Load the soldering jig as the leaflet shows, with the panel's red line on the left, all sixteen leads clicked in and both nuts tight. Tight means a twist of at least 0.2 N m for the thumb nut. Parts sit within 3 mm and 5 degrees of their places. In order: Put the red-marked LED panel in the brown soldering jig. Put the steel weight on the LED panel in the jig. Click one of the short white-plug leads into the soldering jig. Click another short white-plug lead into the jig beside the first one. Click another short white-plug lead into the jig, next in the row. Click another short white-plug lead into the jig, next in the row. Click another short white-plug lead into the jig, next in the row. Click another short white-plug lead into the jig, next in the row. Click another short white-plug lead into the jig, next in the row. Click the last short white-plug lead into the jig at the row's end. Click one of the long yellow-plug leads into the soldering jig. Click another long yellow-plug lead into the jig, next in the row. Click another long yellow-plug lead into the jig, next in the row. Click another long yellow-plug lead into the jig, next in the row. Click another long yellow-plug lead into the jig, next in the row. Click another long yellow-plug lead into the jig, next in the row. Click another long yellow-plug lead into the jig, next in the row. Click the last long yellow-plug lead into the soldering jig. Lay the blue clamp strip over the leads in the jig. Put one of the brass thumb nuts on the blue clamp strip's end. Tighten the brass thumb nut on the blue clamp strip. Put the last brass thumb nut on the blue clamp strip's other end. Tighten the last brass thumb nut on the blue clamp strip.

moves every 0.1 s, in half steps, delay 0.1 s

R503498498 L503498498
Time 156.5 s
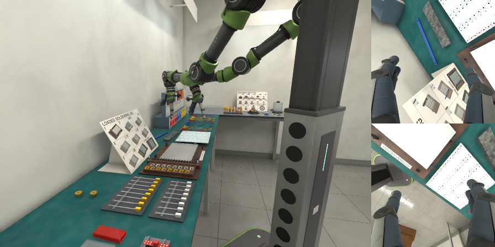C514 R520562571500600500444500583126t500425646i512574647m488574647e585483546 L467556584473588540549548427126t500575645i512426647m488426647e522493503

R513510502501508502500 L517502509503492501500
R527528510506518506500 L538508526508480498500
R548552519509532508500 L569516548513466495500
R566570527516544512500 L596524563517452493500
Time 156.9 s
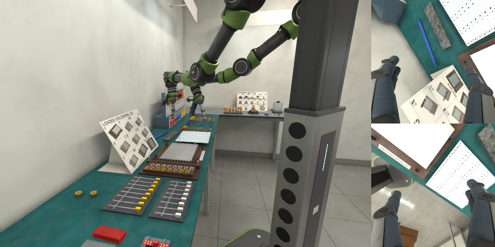C514 R522565571499600501448498586126t500425646i512574647m488574647e586485546 L470557587471587540554549432126t500575645i512426647m488426647e523493503

R587580524515552510500 L620530569519442489500
R607582514510556506500 L640534567518432483500
R628578502505558501500 L654538559517428477500
R639570489503560498500 L663540547512426472500
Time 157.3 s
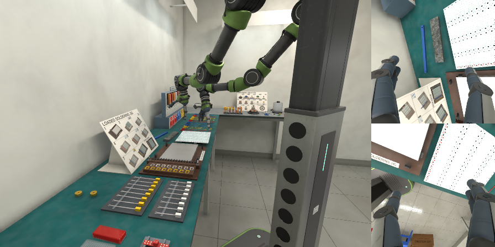C514 R536578575496599509475490596126t500425646i512574647m488574647e602500542 L488562598464585537576550458126t500575645i512426647m488426647e531495506

R647560478502564499500 L666542532507428468500
R650550467502568499500 L668540519502430464500
R650538456501572502500 L668538507498434460500
R648524445501574502500 L668534500495436459500
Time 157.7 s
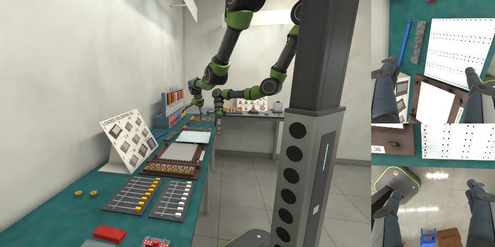C514 R559588572501599511511489599126t500425646i512574647m488574647e624512532 L515569603466590526593536495126t500575645i512426647m488426647e541497507

R644508434498574504500 L667532494490438458500
R641492424496574505500 L666530488487440457500
R632476417493572504500 L656526482486446460500
R622462411491572505500 L640520479485452462500
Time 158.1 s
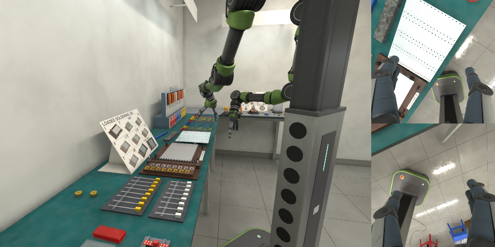C514 R583589562503600509551491586126t500425646i512574647m488574647e648518514 L543575603482598511595515527126t500575645i512426647m488426647e549497508

R606452411491566505500 L615514480487460469500
R588448417491558505500 L591510485490470474500
R569452431491546505500 L562506487493480483500
R551460445493536504500 L533502493497490490500
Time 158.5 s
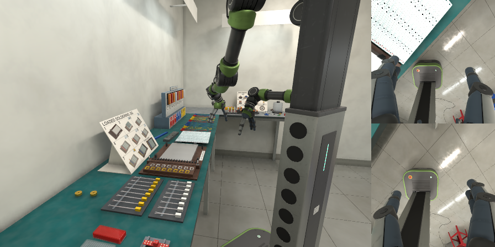C514 R600582548502600503579497562126t500425646i512574647m488574647e666514493 L562577600497600501588502547126t500575645i512426647m488426647e554498508

R534472462495524503500
R518484478498514501500
hold
hold
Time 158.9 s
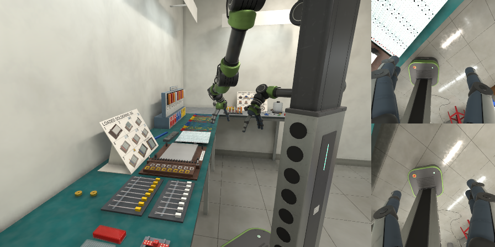C514 R606577542500600500586500550126t500425646i512574647m488574647e672510483 L565578599500600500587500550126t500575645i512426647m488426647e555499507

hold
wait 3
R500498496 L500498496
L499498494
hold
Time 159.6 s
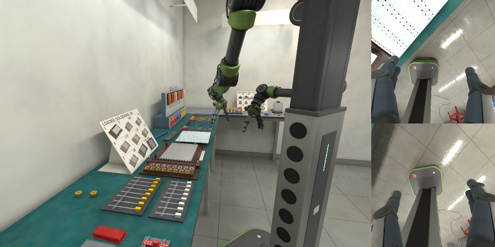C514 R606577542500600500587500550126t500425646i512574647m488574647e672510482 L565577599500600500587500550126t500575645i512426647m488426647e555499507

L500498496
hold
hold
B500499501
B503496507
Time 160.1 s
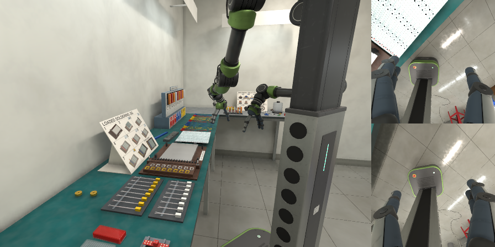C514 R606577542500600500587500550126t500425646i512574647m488574647e672510482 L565577599500600500587500550126t500575645i512426647m488426647e555499507

B508489517
B514481529
B520474541
B525468552
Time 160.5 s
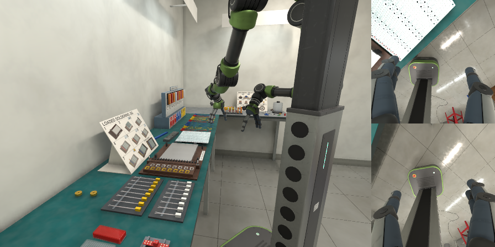C514 R603577546500600500583499555126t500425646i512574647m488574647e673510489 L559577601500600500584500555126t500575645i512426647m488426647e555499509

B530462561
B534457569
B537454575
B539451580
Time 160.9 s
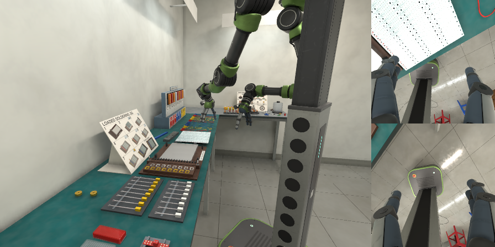C514 R595577563500600500572500569126t500425646i512574647m488574647e674510517 L542577609500600500572500569126t500575645i512426647m488426647e553499516

B541450582
B541449583
B541450582
B539452579
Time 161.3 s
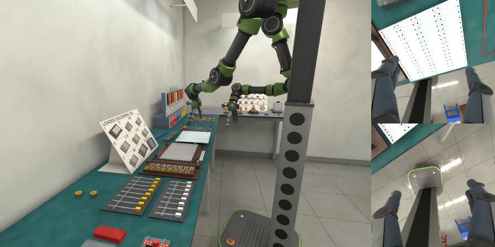C514 R579577582500600500554500584126t500425646i512574647m488574647e667510554 L517577614500600500554500584126t500575645i512426647m488426647e550499526

B537455574
B533458568
B529463560
B524469551
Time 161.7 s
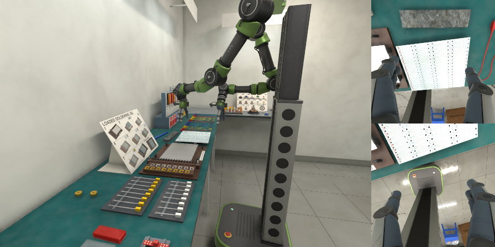C514 R561577595500600500536500593126t500425646i512574647m488574647e653510587 L494578613500600500536500593126t500575645i512426647m488426647e544499534

B519475540
B513482528
B507490516
hold
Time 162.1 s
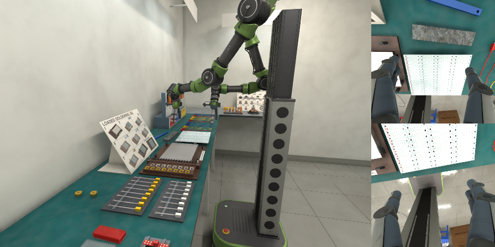C514 R552577599500600500526500597126t500425646i512574647m488574647e642510604 L482578611500600500526500597126t500575645i512426647m488426647e541499538

hold
hold
hold
hold
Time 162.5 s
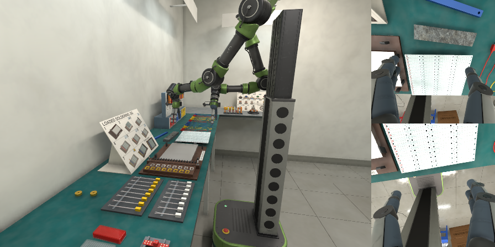C514 R552577599500600500525500597126t500425646i512574647m488574647e641510605 L483577610500600500526500597126t500575645i512426647m488426647e541499538

hold
hold
hold
hold
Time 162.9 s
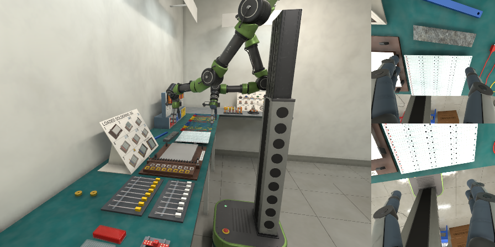C514 R551577599500600500525500597126t500425646i512574647m488574647e641510605 L482578611500600500526500597126t500575645i512426647m488426647e540499538

L503498497
R501506498e498508499 L501506498e498506501
R501522498e498524499 L501520498e498520501
R500540500e498540499 L501540498e498538501
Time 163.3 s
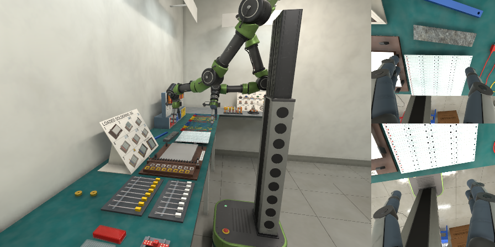C514 R551578599500600500525500597126t500425646i512574647m488574647e641510605 L482578611500600500526500597126t500575645i512426647m488426647e540499538

R501558498e498552499 L502556499e498548501
R502564499e498556499 L502564499e497552503
R502562499e498556499 L502562499e497552503
R502558499e498556499 L501556498e498552501
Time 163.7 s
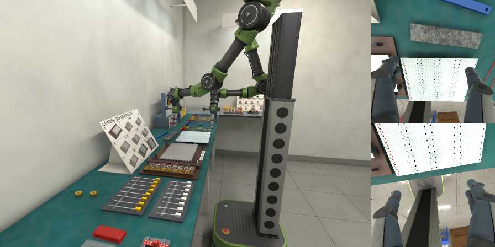C514 R551587599500600500525500597126t500425646i512574647m488574647e640517605 L482587611500600500526500597126t500575645i512426647m488426647e540506539

R502554499e498556499 L501554498e498554501
R501554498e500556500 L501552498e500556500
R501548498e500556500 L502548499e501558498
R501536498e500550500 L502534499e503554497
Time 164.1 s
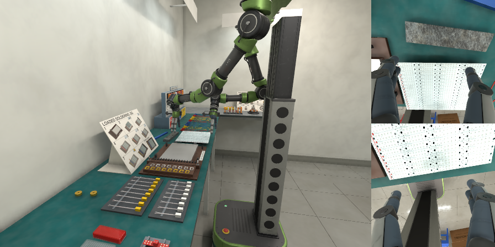C514 R551596599500600500525500597126t500425646i512574647m488574647e640526605 L482596611500600500526500597126t500575645i512426647m488426647e540515539

L502518499
hold
hold
hold
